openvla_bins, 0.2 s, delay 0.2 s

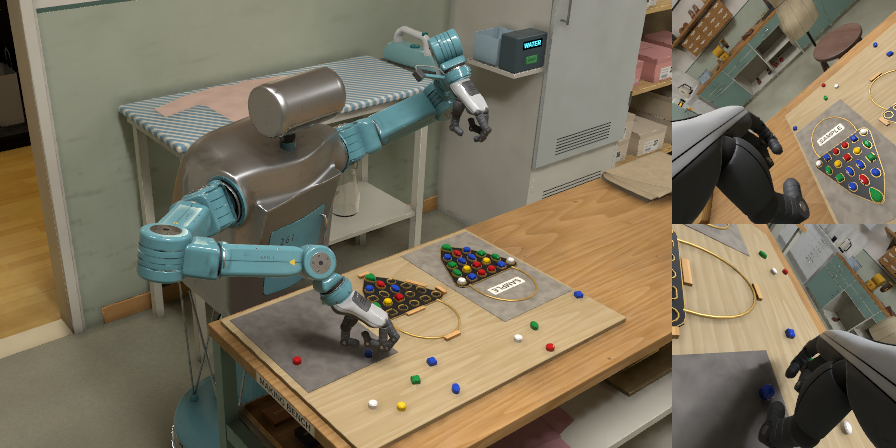R 63 251 1656, -1 89 46, 97 13 -23, 21, tips 17 22 106, 17 72 107, 6 44 74. L 308 -195 1947, -1 89 46, -65 -35 67, 21, tips 16 -22 107, 17 -72 108, 6 -44 74. Base. Camera 1842, 1 -89 -46

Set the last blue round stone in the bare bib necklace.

128 135 134 128 129 128 39 128 129 128 128 127 128 128 128 128 128 128 128 128 128 128 57 128 128 128 128 128 128 128 128 128 128 128 128
